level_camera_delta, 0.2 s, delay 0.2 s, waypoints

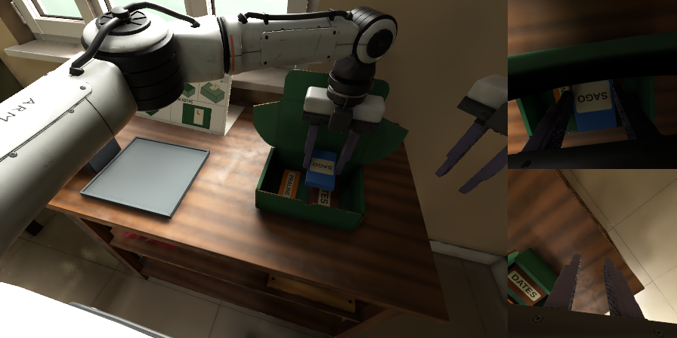R 375 316 273, -1 100 0, 46 0 -89, 34. L 154 363 353, -1 100 -1, 96 1 -29, 59. Base. Head 17 47. Camera 478, 0 73 68, 100 0 0

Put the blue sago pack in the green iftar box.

R500500500500500500500 L525567497501500499495 B500500500 E499500
